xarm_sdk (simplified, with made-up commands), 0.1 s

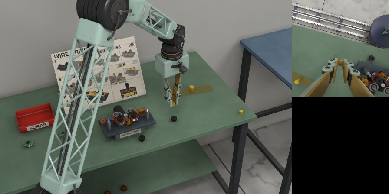R 436 -591 150, 0 -2 -100, -14 99 -2, 16. Base. Camera -893 1 1298, 75 -26 -61, -36 -93 -4
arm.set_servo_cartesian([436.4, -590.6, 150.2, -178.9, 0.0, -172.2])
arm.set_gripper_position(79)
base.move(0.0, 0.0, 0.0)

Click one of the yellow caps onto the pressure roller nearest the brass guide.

arm.set_servo_cartesian([457.5, -543.4, 162.2, -180.0, -0.3, -168.7])
arm.set_gripper_position(2)
base.move(0.0, 0.1, 0.0)
